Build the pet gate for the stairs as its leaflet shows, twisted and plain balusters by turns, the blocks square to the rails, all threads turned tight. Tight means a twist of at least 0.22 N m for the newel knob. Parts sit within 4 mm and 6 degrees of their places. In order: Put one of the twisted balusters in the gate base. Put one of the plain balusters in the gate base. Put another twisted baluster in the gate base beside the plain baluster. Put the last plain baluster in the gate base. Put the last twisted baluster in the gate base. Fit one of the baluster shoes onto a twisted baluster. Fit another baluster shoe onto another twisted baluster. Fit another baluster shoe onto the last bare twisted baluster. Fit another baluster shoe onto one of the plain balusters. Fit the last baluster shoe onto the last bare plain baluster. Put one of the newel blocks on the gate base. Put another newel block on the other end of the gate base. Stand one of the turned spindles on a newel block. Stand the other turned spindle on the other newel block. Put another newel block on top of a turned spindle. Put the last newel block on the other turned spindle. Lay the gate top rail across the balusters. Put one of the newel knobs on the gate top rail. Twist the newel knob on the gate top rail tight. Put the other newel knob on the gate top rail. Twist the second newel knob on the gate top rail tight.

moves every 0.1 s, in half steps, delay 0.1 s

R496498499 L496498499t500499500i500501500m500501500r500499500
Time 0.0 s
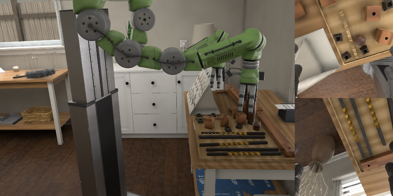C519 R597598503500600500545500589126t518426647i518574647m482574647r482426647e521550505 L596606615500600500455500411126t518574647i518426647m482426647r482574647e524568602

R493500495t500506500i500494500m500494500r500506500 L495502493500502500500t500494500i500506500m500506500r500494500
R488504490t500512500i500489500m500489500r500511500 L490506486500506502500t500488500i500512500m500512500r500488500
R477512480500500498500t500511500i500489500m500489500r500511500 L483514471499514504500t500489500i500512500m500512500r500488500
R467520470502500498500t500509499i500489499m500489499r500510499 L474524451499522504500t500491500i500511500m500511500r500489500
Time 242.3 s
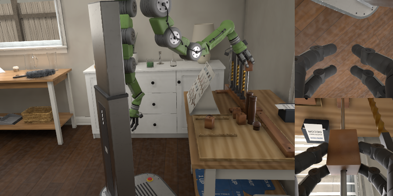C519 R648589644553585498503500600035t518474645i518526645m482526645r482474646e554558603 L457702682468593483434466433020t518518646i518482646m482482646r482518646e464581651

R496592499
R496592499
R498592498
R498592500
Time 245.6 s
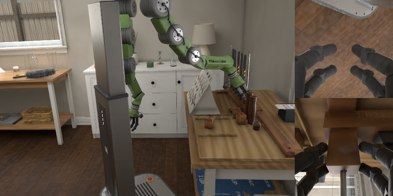C519 R648638644553585498503500600046t518469646i518530646m482531646r482469646e553563603 L457702682468593483434466433020t518518646i518482646m482482646r482518646e464581651

Rr500498500
R497494497t500500501
R492490498m500501501
R486478499
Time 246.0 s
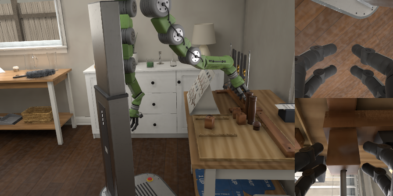C519 R648637644553584498503500600056t518464646i518535646m482536646r482464646e553563603 L457702682468593483434466433020t518518646i518482646m482482646r482518646e464581651

R480464500
R476450499
R474440498502498502500
R478428497503496507500
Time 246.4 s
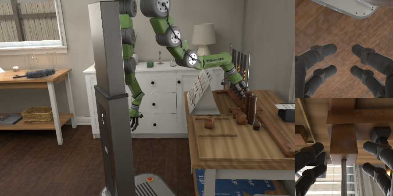C519 R644631644554584499503500600056t518464647i518536646m482537647r482464646e548566600 L457702682468593483434466433020t518518646i518482646m482482646r482518646e464581651

R485416495506496510500
R486408491510498508500
R478406487511498506500
R466416478509498504500
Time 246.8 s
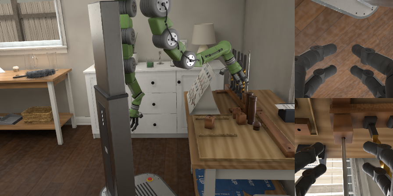C519 R640614643549587504501495600056t518464647i518536646m482536647r482464646e546567597 L457702682468593483434466433020t518518646i518482646m482482646r482518646e464581651

R452432467508498500500
R443462453504502499500
R440492440500506498500
R448522431498510500500
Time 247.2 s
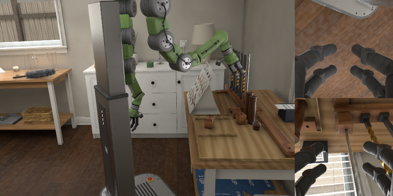C519 R631600637549587510500489599056t518464647i518536646m482536647r482464646e538570591 L457702682468593483434466433020t518518646i518482646m482482646r482518646e464581651

R459544427498516502500
R475562435497518503500
R492576445497518503500
R498586461496514501500
